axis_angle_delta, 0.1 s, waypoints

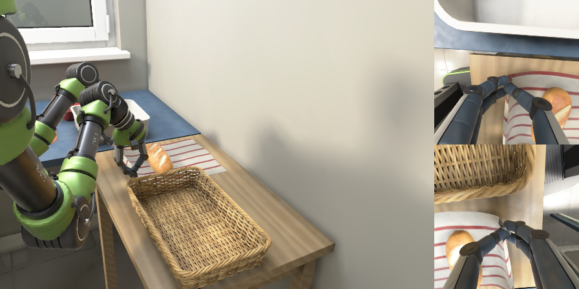R 465 133 860, 0 0 -100, -98 22 0, 0, tips 0 -6 145, 12 3 147, -12 4 147. L 509 353 861, -1 0 -100, 98 -22 -1, 0, tips 0 4 146, 12 -5 147, -12 -6 147. Base. Camera 42 -697 1389, 60 67 -43, 76 -65 5

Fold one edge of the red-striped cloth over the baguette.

right position: 4.1 -0.9 4.3; rotation: 0.67 -0.74 -0.01 0.4; thumb: 0.0 2.8 -1.8; index: 0.0 -2.1 -1.3; middle: 0.0 -2.2 -1.3
left position: 4.5 -1.0 4.5; rotation: 0.00 -0.96 -0.28 0.5; thumb: 0.0 -2.9 -1.9; index: 0.0 2.3 -1.3; middle: 0.0 2.3 -1.3
base: 0.0 0.0 0.0
